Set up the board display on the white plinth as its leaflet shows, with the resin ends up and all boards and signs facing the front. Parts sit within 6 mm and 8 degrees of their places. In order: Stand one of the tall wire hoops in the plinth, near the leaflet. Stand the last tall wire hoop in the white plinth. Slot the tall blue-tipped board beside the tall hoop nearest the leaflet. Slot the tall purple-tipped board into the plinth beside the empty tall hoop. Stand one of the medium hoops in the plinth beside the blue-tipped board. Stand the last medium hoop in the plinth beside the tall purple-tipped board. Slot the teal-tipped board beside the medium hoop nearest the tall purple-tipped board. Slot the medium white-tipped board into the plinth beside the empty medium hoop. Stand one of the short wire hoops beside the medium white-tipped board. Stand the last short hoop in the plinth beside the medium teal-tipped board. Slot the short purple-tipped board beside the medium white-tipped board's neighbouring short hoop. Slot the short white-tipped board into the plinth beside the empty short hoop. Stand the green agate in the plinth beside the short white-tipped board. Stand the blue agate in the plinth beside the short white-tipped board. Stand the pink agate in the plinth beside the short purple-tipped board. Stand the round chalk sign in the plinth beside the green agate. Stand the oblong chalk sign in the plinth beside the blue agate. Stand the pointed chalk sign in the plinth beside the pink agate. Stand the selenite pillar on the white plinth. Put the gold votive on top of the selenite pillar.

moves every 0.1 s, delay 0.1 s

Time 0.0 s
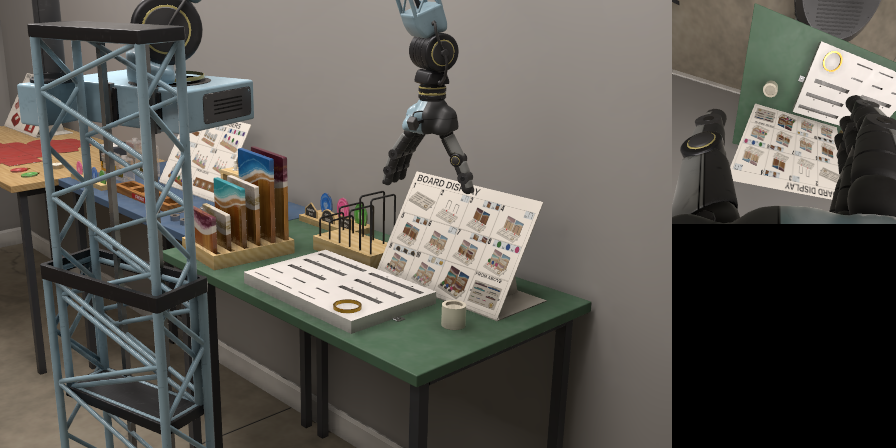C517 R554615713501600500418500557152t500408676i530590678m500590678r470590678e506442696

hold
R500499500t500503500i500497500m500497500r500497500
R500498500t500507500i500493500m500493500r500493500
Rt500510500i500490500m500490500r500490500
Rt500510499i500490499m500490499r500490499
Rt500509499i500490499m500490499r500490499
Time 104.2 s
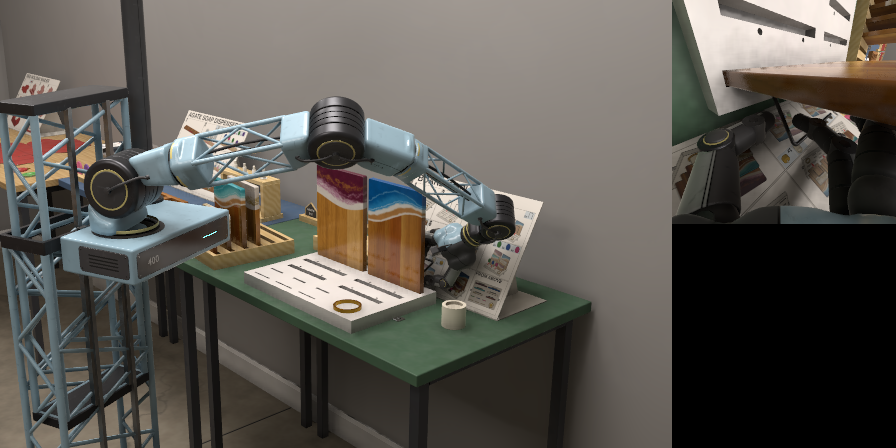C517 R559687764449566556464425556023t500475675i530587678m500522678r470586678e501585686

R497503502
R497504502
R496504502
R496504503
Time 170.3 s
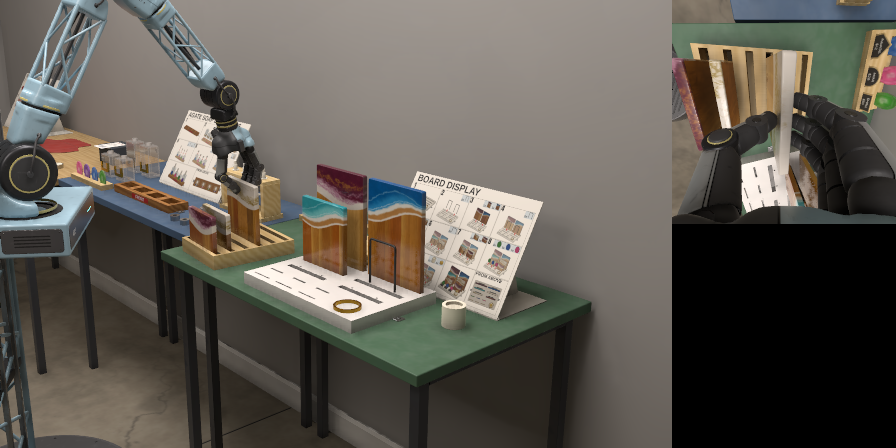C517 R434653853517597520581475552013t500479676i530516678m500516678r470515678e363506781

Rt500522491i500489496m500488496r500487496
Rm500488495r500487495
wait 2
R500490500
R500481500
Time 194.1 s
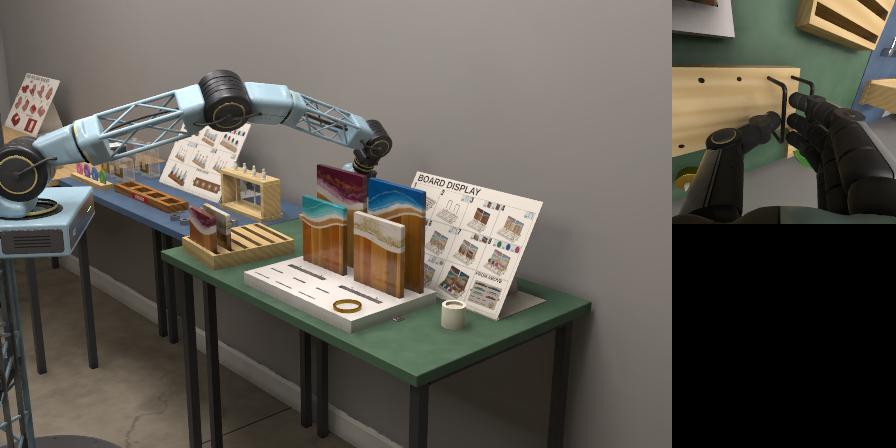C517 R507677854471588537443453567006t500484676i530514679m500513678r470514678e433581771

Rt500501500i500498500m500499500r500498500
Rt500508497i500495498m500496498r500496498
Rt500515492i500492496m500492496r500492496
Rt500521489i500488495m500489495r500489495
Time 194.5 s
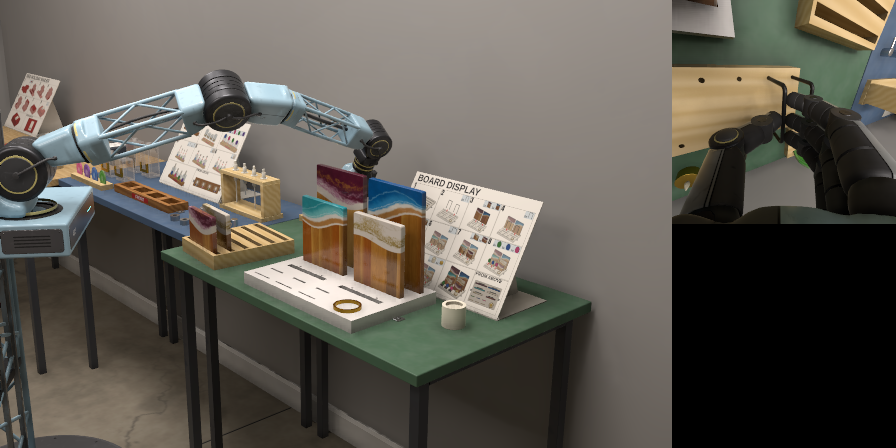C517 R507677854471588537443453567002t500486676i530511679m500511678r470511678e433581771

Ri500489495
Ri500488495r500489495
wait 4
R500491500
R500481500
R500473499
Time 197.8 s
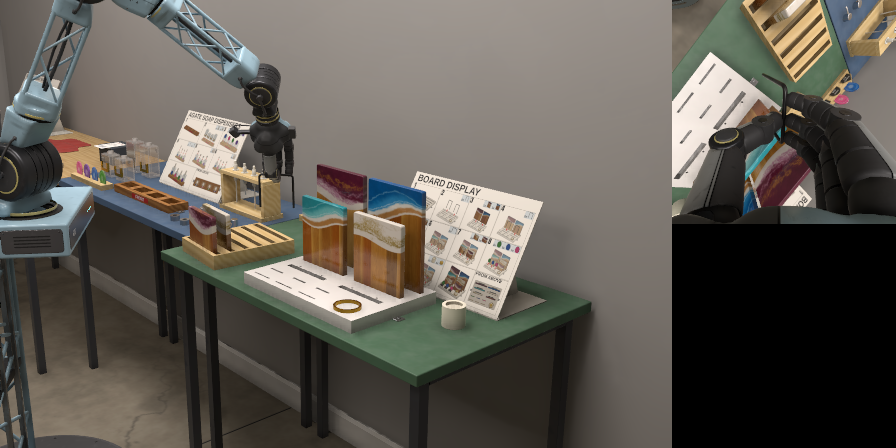C517 R464633798509588547515452586000t500487675i530510678m500510678r470510678e369506734

R532519461500518500500
R537518463500518500500
R537519464499517500500
R536519463499517499500
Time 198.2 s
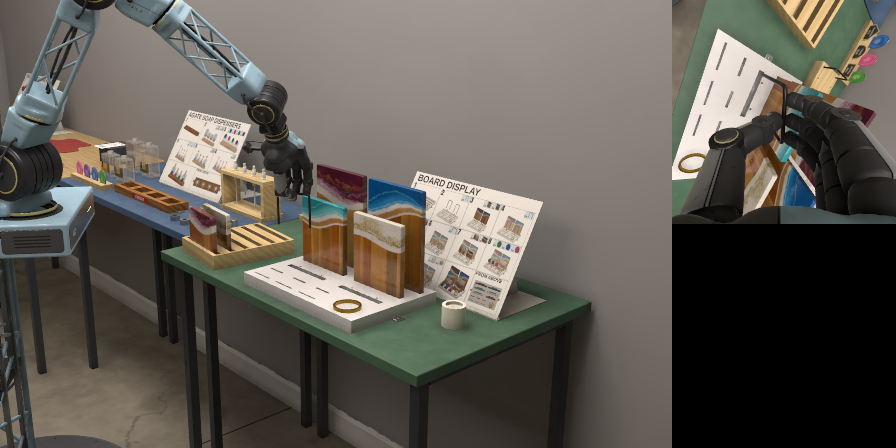C517 R476641782520587544536451579000t500487675i530510678m500510678r470510678e374509729

R535520462500517499500
R535520462500516499500
R536520463499515499500
R538520465499513499500
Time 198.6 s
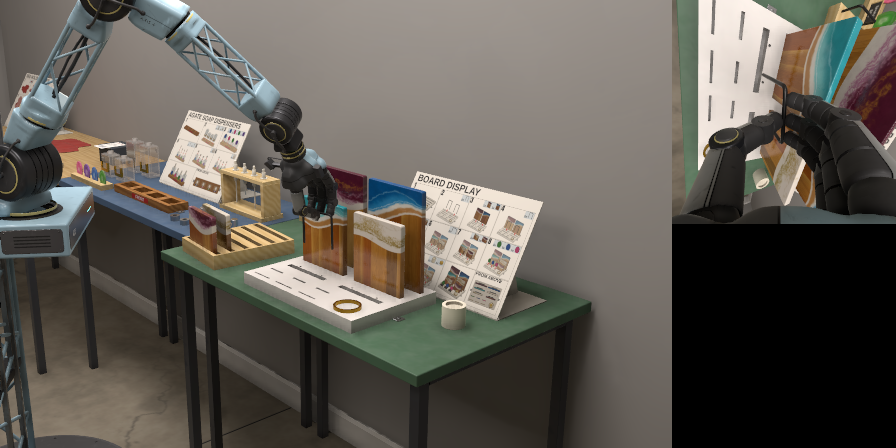C517 R492649766530587538554451568000t500487675i530510678m500510678r470510678e383515725

R539519467500512499500
R539518470500510500500
R537517475499507499500
R532515481499503499500
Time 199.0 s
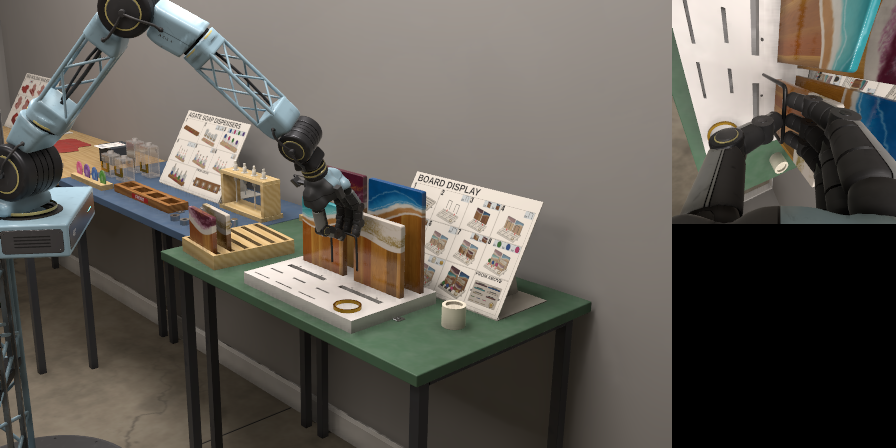C517 R508658751536587533565451558000t500487675i530510678m500510678r470510678e394524723

R525514485
R517511491
R509509496
R504506499
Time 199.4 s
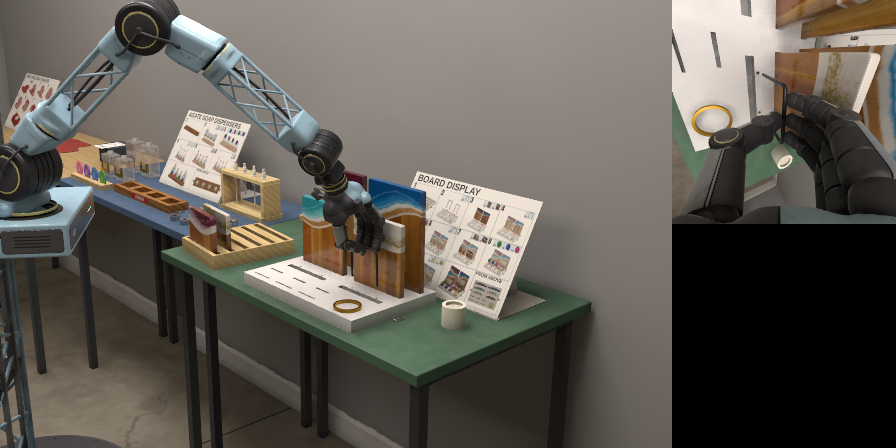C517 R519664745537587531567452557000t500487675i530510678m500510678r470510678e402532720

R501504499
hold
hold
hold
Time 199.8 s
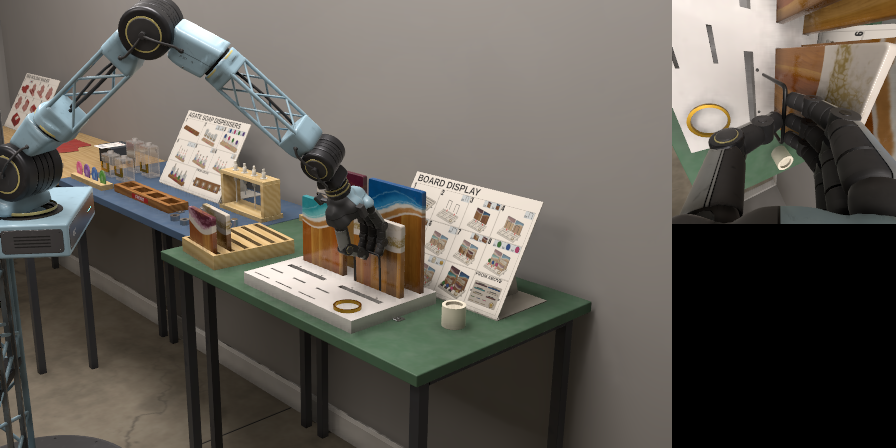C517 R520666744537587531566451557000t500487675i530510678m500510678r470510678e403534720

hold
R500500500
R499502501499501501500
R498504501
R498504502499500502500
R498504500498500502500
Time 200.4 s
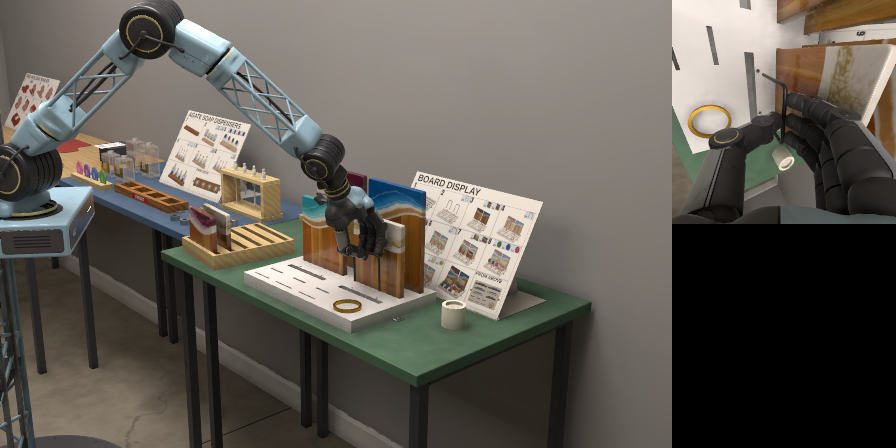C517 R519667745537588530567452557000t500487675i530510678m500510678r470510678e404534721

R498505501498500502500
R498505502
R499505500
R500506500e503502503
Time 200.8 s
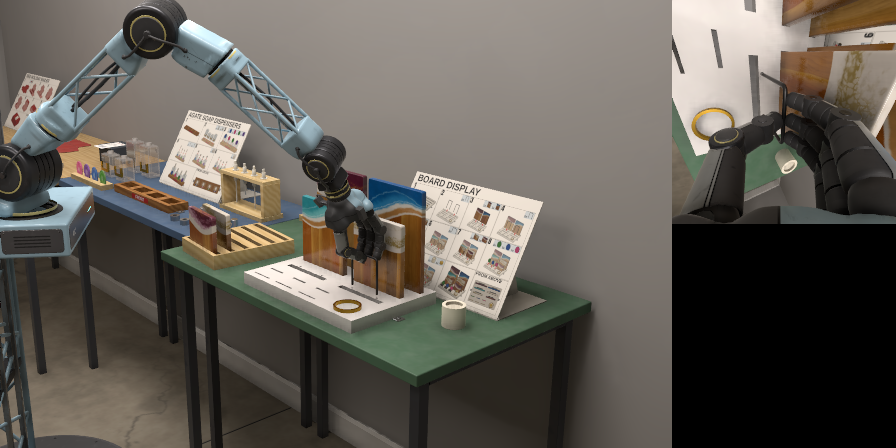C517 R518669745535589528568455558000t500487675i530510678m500510678r470510678e405534723

R500506501
R500506501
R499506500
R499506500
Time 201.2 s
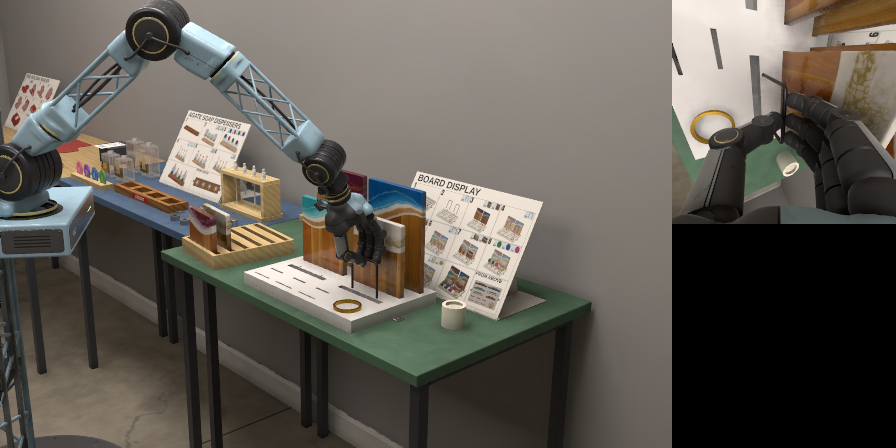C517 R519671745535589528568455557000t500487675i530510678m500510678r470510678e406535724

R500505500
R500505500
R500505500
R500506500
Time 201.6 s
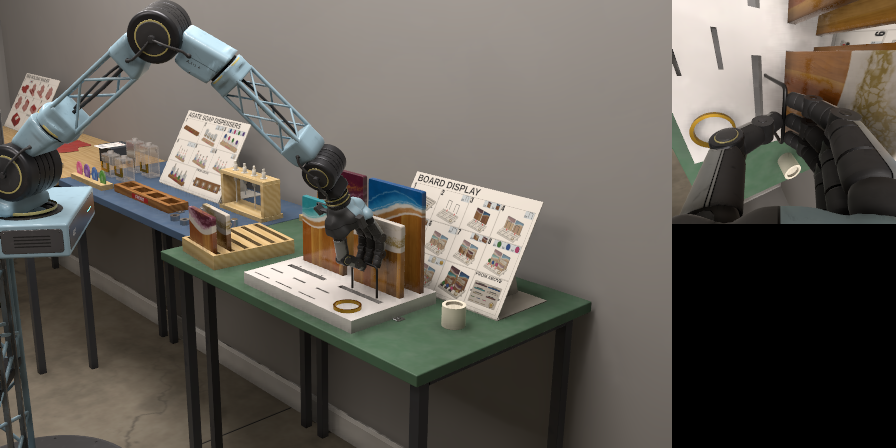C517 R518674745535589528568455558000t500487675i530510678m500510678r470510678e407537723

R500506500
R500505500
R499503500
hold
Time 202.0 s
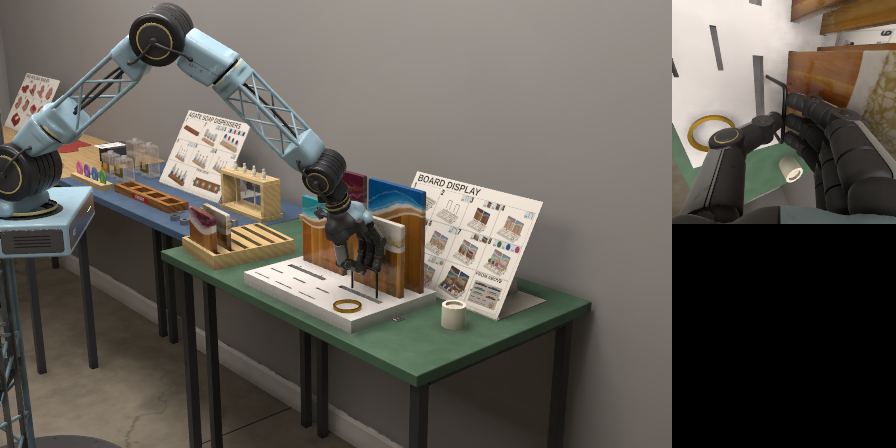C517 R519676745535589528568455558000t500487675i530510678m500510678r470510678e408538723

hold
R500501500
Rt500516492i500490495m500491496r500491496
Rt500507497i500496498m500496498r500496498
R500500500t500499500i500501500m500501500r500500501
Rr500501500
Ri500501500m500501500
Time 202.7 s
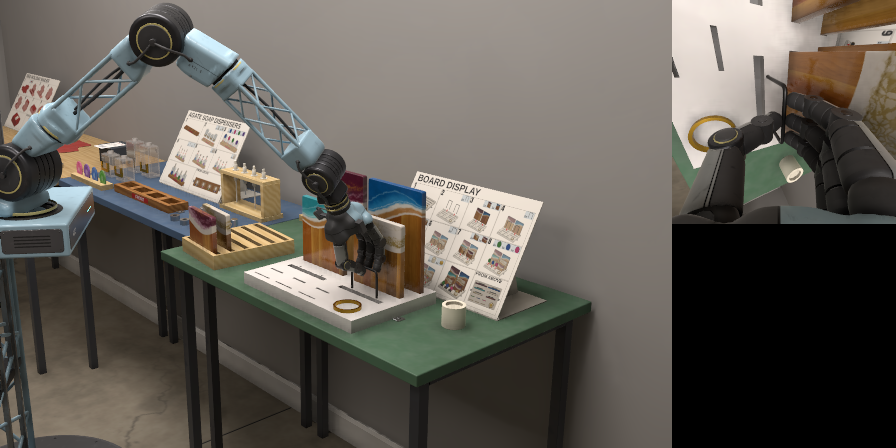C517 R518676745535589528568455558003t500485676i530512678m500512678r470512679e408538723

Rt500499500r500501499
Rt500498500i500502500m500502500r500502500
Rt500494500i500507500m500507500r500507500
Rt500493500m500506500r500506500
Rt500496500i500504500
R500499500
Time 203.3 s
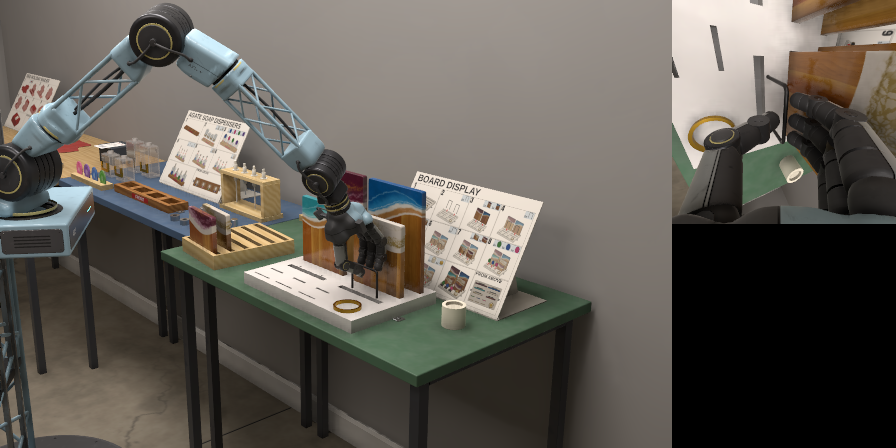C517 R518677745535589528568455558013t500481676i530517678m500517678r470517678e408538723

R498493498
R494485496
R491475495
R488469496
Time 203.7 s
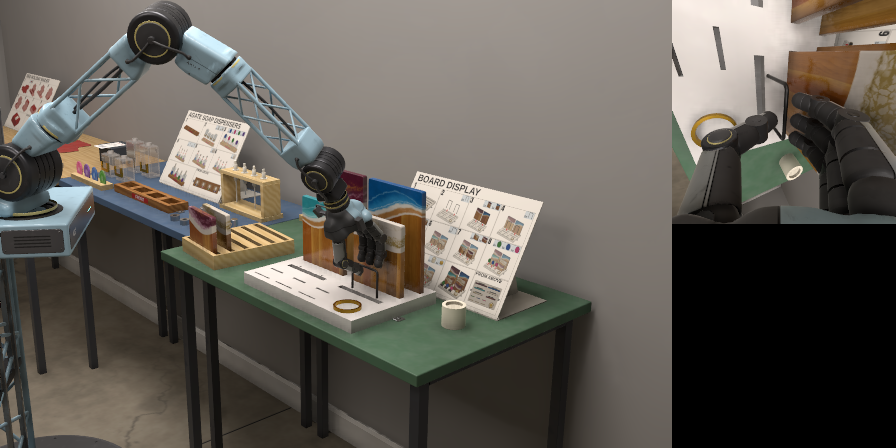C517 R517674744535589528568455558017t500479676i530519678m500519678r470519678e406536722

R487463503500496500500
R486458512500492500500
R486455520500489501500
R488454527501487501500
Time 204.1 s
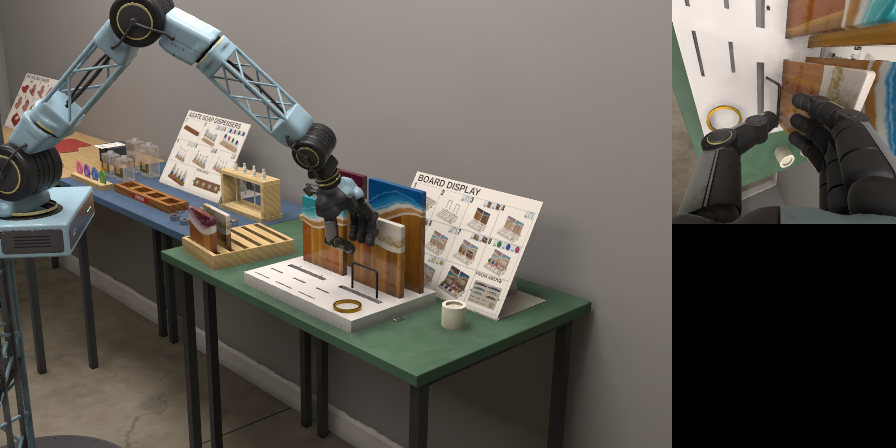C517 R512659745534589530565455561017t500479676i530519678m500519678r470519678e397527723

R491455533501486501500
R494457536501485501500
R497460540500483501500
R501463542501482500500
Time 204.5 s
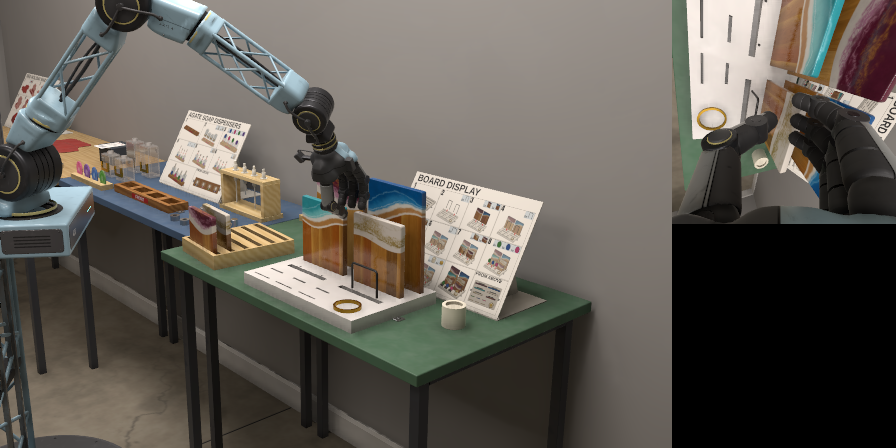C517 R507640758527589536552455572017t500479676i530519678m500519678r470519678e390520727

R504467545501481500500e507503513
R506471547501481501500
R508475550501481501500
R509480550501481500500
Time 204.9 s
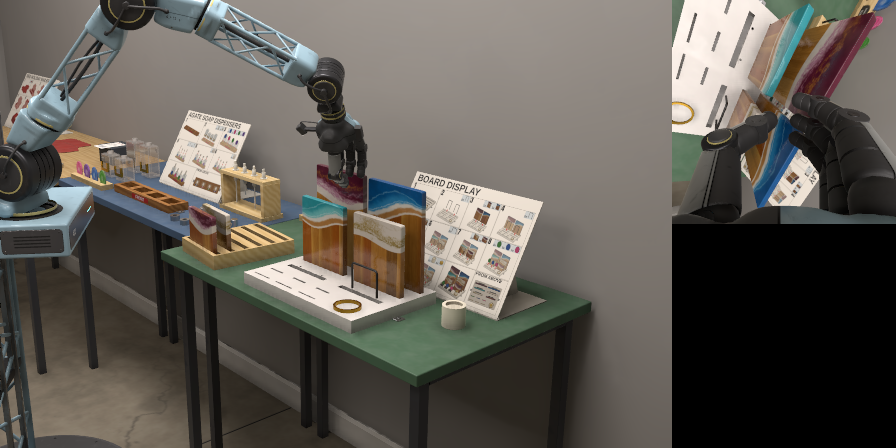C517 R508626777516589542531455584017t500479676i530519678m500519678r470519678e392520733

R509487550501481500500
R508494551501481500500
R507503549501481500500
R505510547501480500500
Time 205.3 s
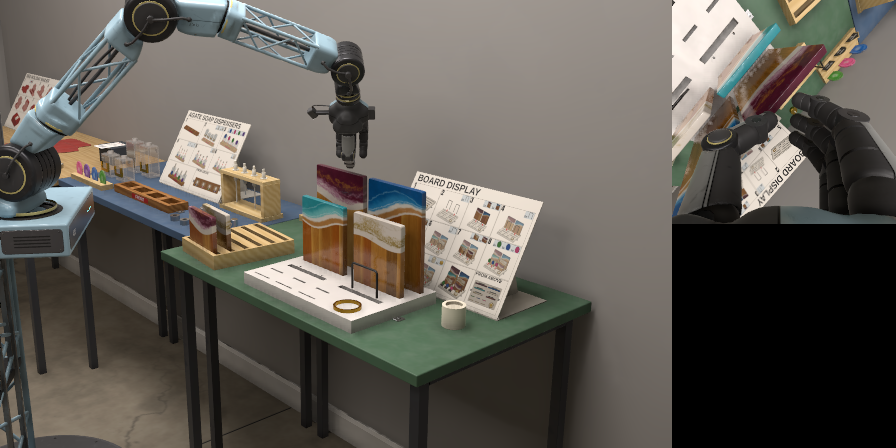C517 R512620798504589545507455589017t500479676i530519678m500519678r470519678e401528739

R503518546501481500500
R502524546501481500500
R501529545501481500500
R501532546501482500500
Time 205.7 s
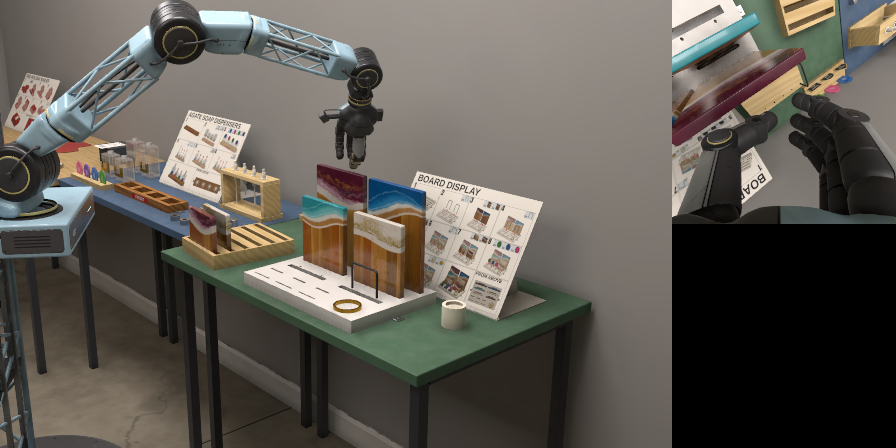C517 R513626818491589545482454587017t500479676i530519678m500519678r470519678e414540747

R500534546501483499500
R500535545501484499500
R498536542501485500500
R495539541500485500500
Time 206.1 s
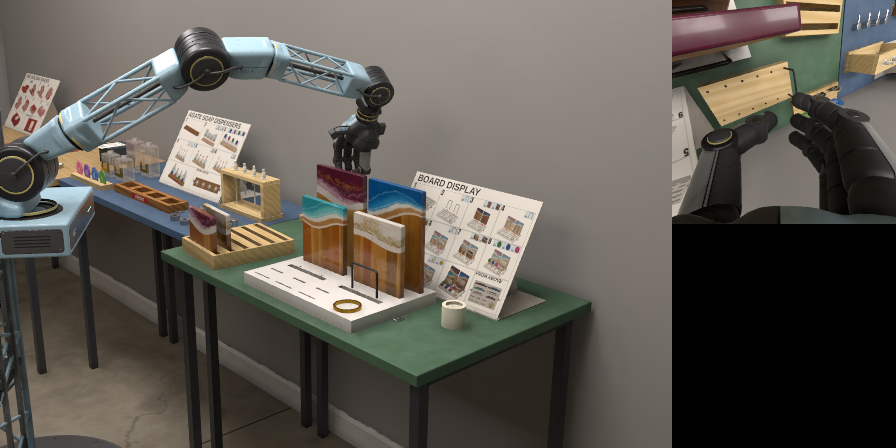C517 R513640837479588542460453579017t500479676i530519678m500519678r470519678e425557759

R489540537500486499500
R484540532501488499500
R482537523501492500500
R482533517
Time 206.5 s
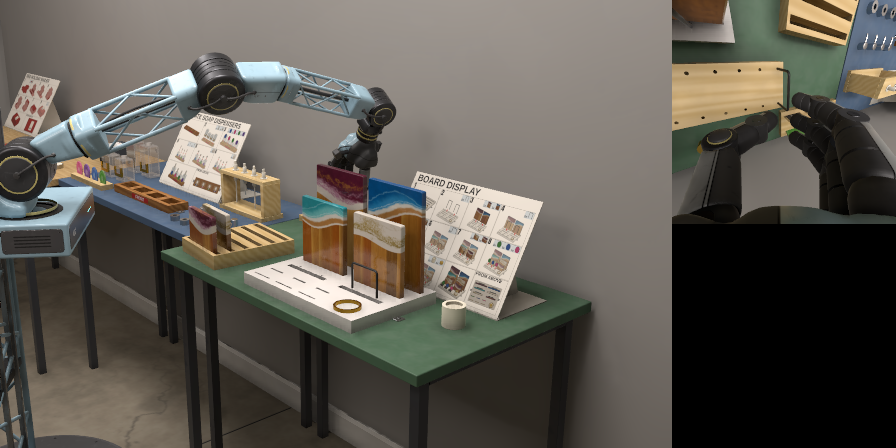C517 R509657852471588537445453569017t500479676i530519678m500519678r470519678e430572772

R485525512
R489519508
R494513505
R497508503
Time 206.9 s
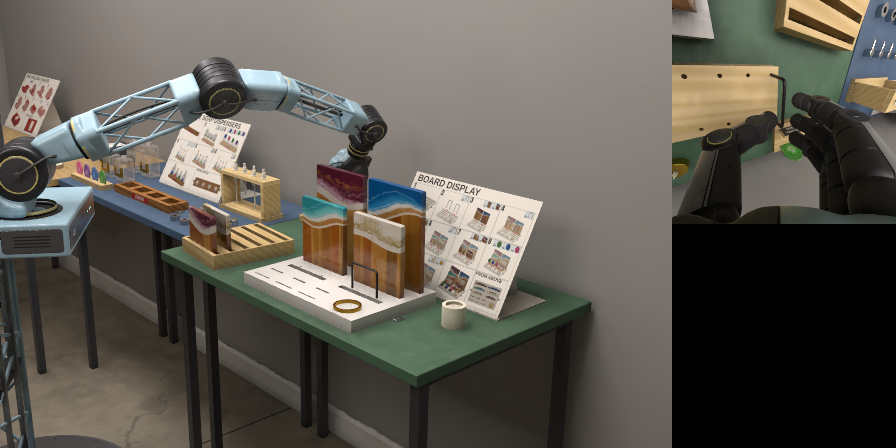C517 R503668858470588537443453567017t500479676i530519678m500519678r470519678e430574773

R499503501
hold
hold
hold
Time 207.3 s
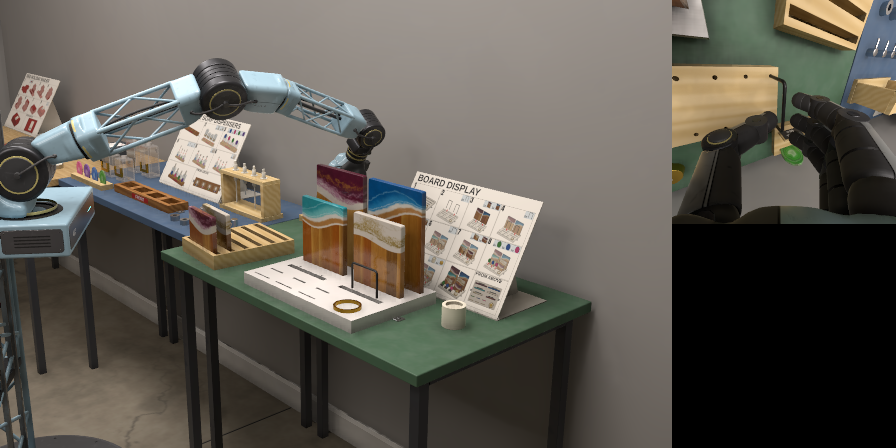C517 R502671859470588537443453567017t500479676i530519678m500519678r470519678e431575774

R497506502500500499500
R495512504
R494513505
R496511504
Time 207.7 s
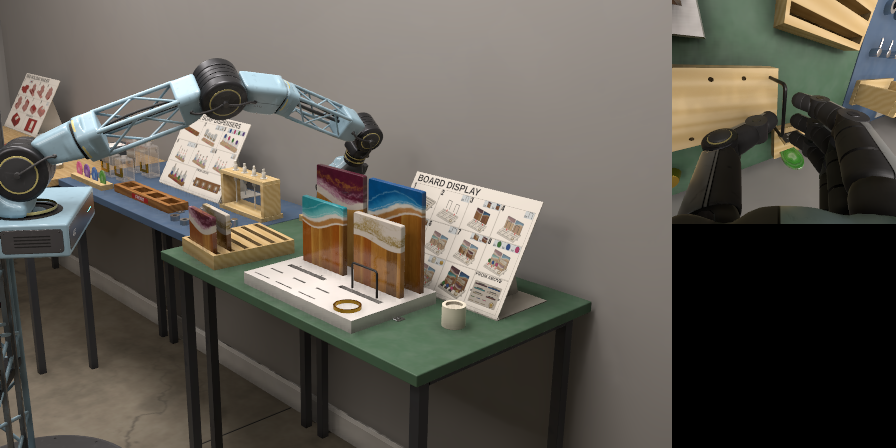C517 R501674860471588537443453567017t500479676i530519678m500519678r470519678e431575774

R497508503
R498505502
R499502501
hold
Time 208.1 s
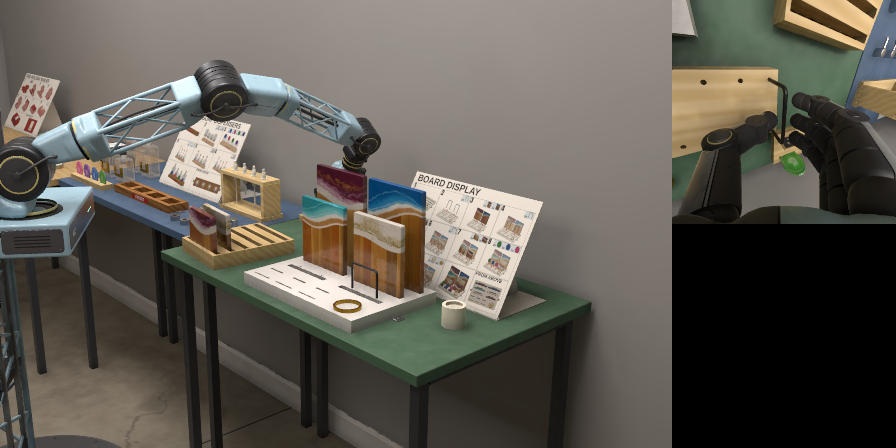C517 R500677861471588537443453567017t500479676i530519678m500519678r470519678e431576774

hold
Rt500503500i500496500m500497500r500497500
R500499501t500505500i500494500m500495500r500495500
Rm500495500
Rt500505500i500494500m500495500r500495500
R500500500t500504500i500494500m500495500r500495500
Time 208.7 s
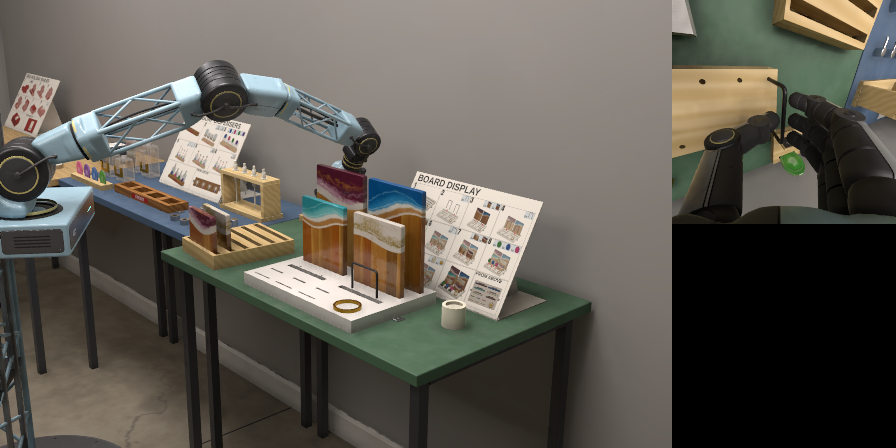C517 R500677862471588537443453567009t500483676i530514678m500515678r470515678e431576775

Rt500505500i500494500m500495500r500495500
Rt500499500i500499499m500495500r500495500
Rt500504498i500496498m500498499r500498499
Rt500512494i500492496m500495497r500495497
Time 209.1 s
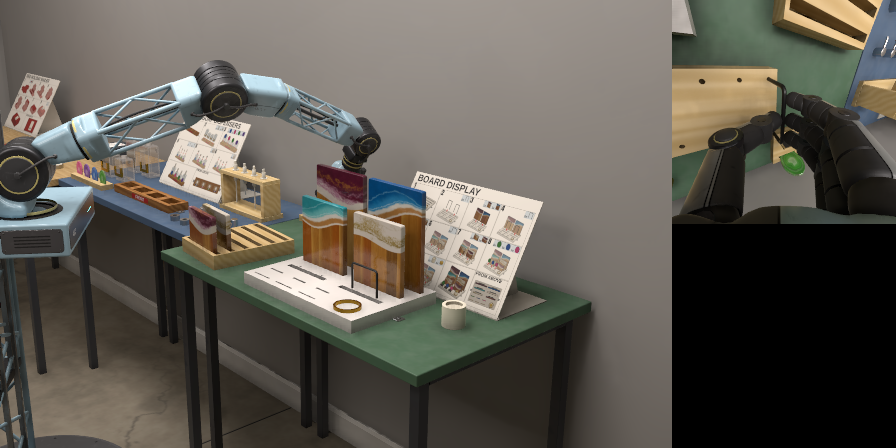C517 R500677862471588537443453567003t500485676i530510679m500511679r470511679e431576775

Rt500520491i500489496m500492496r500492496
Rt500521490i500488495m500491496r500491496
hold
Rm500490496r500490496
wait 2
R500490500
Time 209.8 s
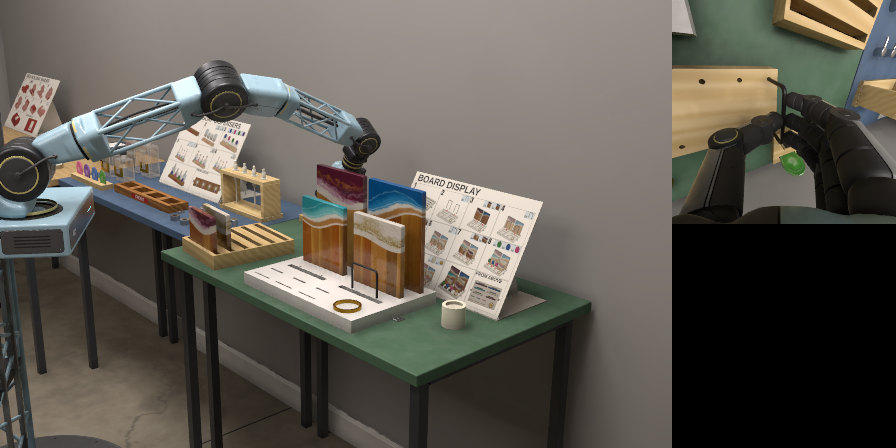C517 R500677862471588537443453567000t500486675i530510678m500510678r470510678e431576775

R500481500
R500474500
R499474500
R496475499
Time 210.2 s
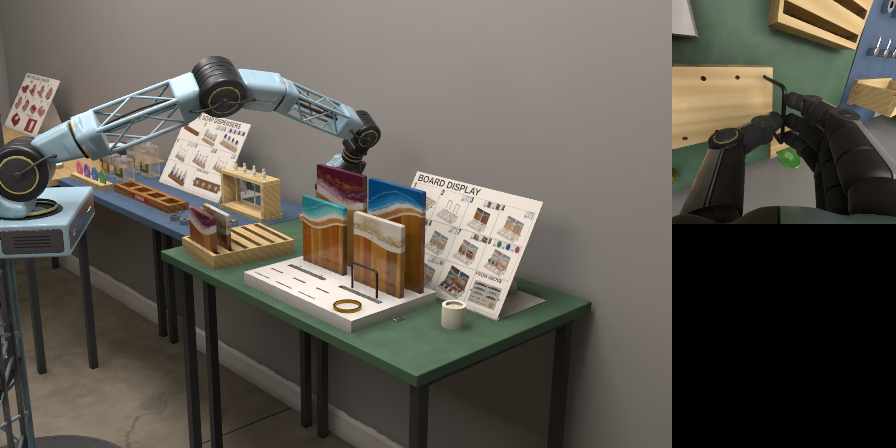C517 R500671862471588537443453567000t500486675i530510678m500510678r470510678e430573774

R491478499500501500500
R483483497500506500500
R475488495500510501500
R468492492500513501500e478455481
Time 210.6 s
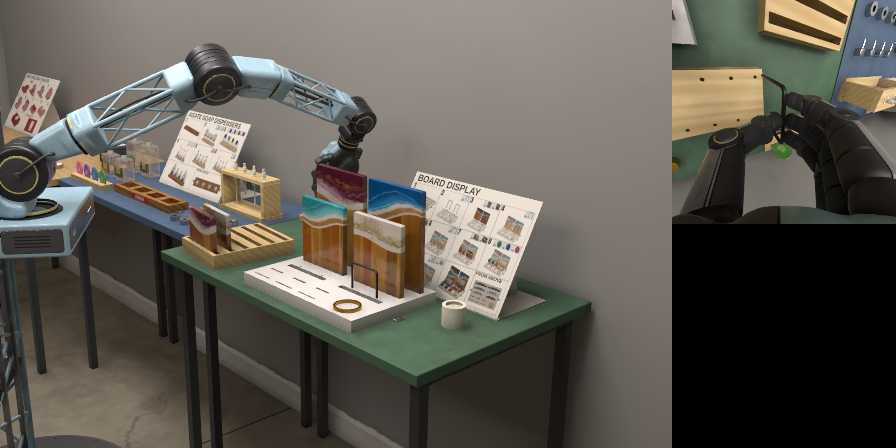C517 R496662862472588538445453569000t500486675i530509678m500510678r470510678e426564772

R463495490500515500500
R462496485500517500500
R464496480501518500500
R469498475501519501500
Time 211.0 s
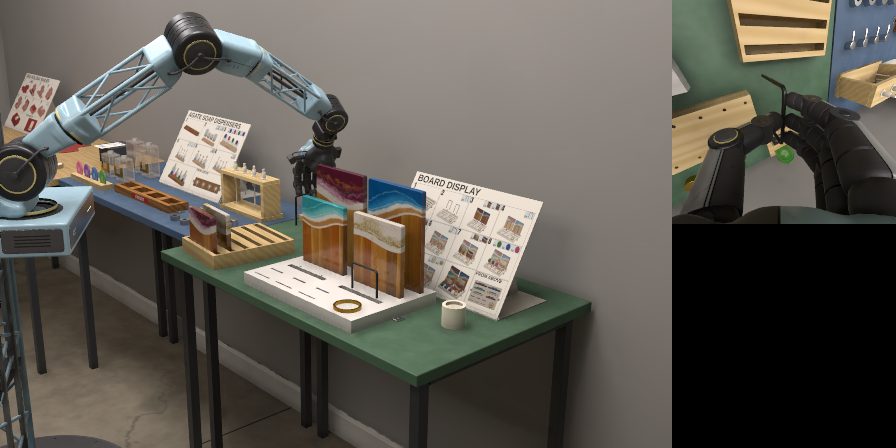C517 R481660858481588543461453579000t500486675i530509678m500510678r470510678e416544763

R472499473500519501500
R477499470500519501500
R481499466500518500500
R484500462500518500500
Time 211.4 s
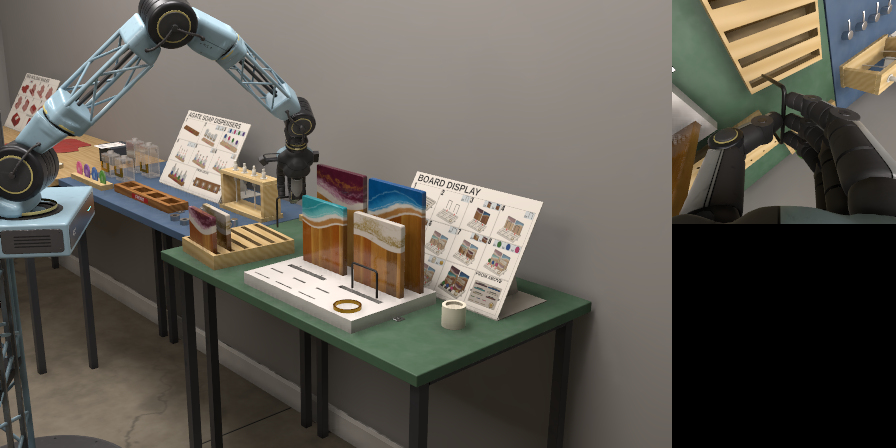C517 R470659847494588547485452587000t500486675i530509678m500510678r470510678e404529754

R485500461500518500500
R487500461500518501500
R488500460499518501500
R490501460499519501500
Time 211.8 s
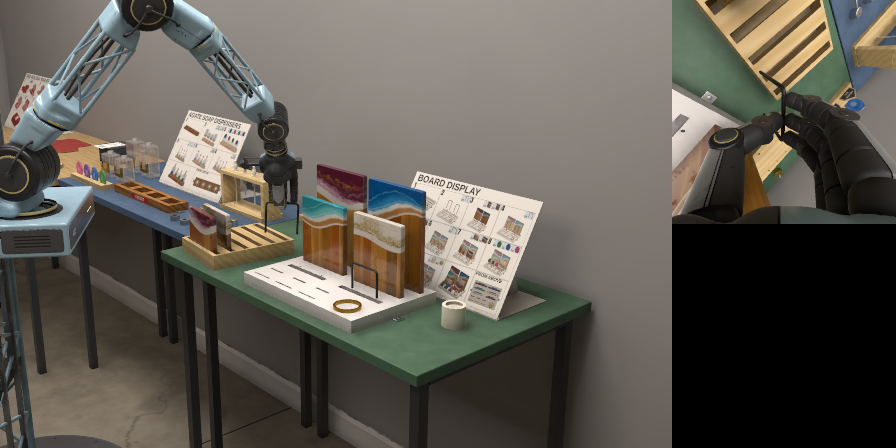C517 R464659831507587548509452587000t500487675i530509678m500510678r470510678e393520746

R491501460500519500500
R496501460500518500500
R500501461500518500500
R507501464500519500500
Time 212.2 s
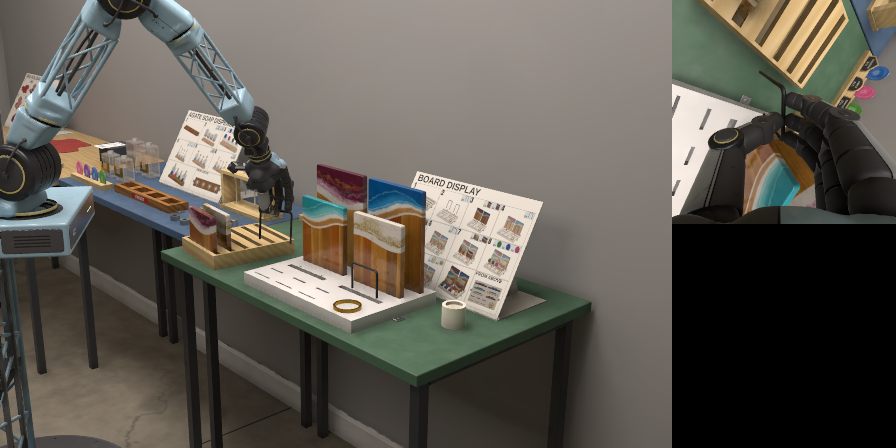C517 R461660814519587544533452581000t500487675i530509678m500510678r470510678e384513740

R514501465500519500500
R523502466500519500500
R531504467499518500500
R535504471499516500500e508504512
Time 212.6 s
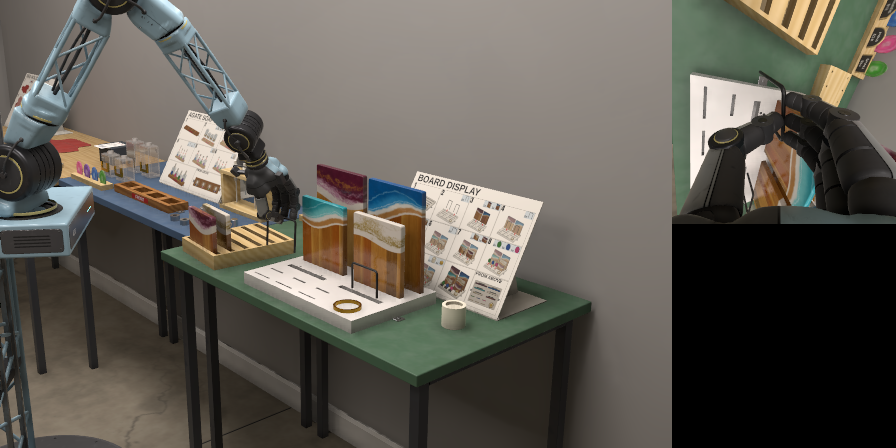C517 R467661798531587538553451569000t500487675i530509678m500510678r470510678e381512737

R535504475500514500500e510506512
R531505480500509500500
R525506485
R516507491
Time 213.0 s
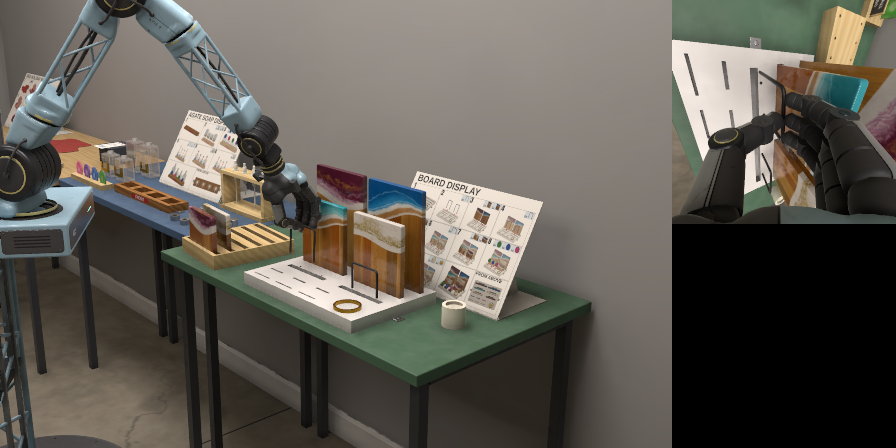C517 R481662787537587532566451557000t500487675i530509678m500510678r470510678e385514740

R508507495
R503505498
R501503500500501499500
hold
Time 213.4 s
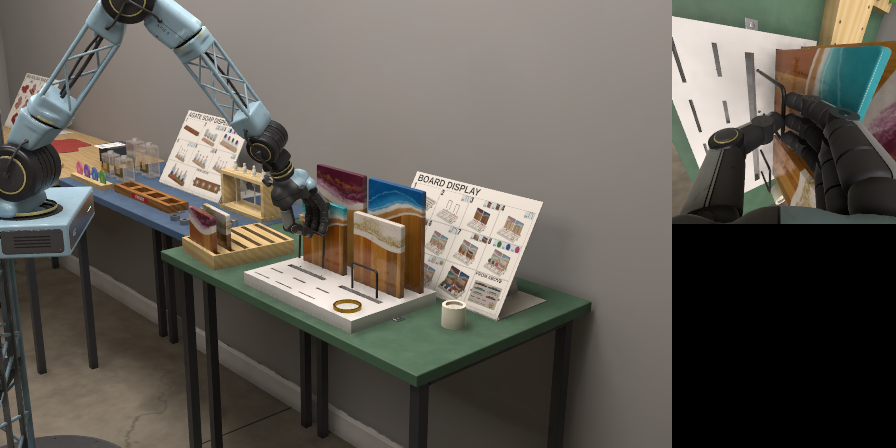C517 R485665784537587531566451557000t500487675i530509678m500510678r470510678e389517739

R500500500t500518491m500489495r500489495
hold
hold
hold
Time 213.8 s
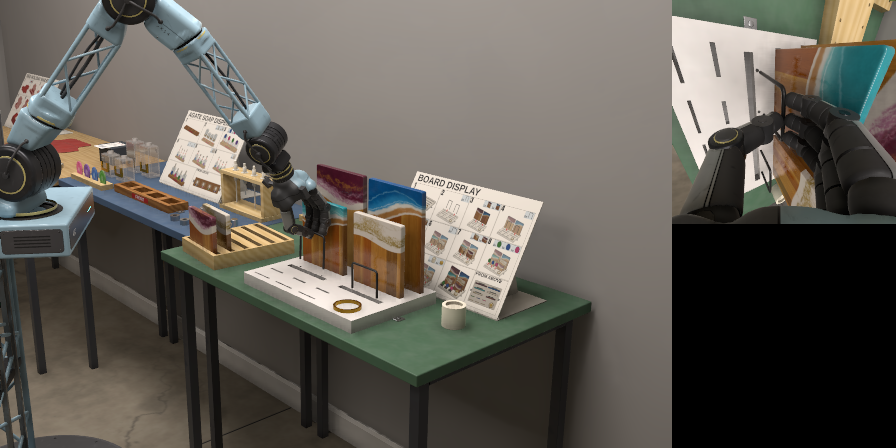C517 R486666785538587531566451556000t500487675i530509678m500510678r470510678e389517739

R499502501
R499504501500500499500
R499505501500500498500
R498505501500501498500
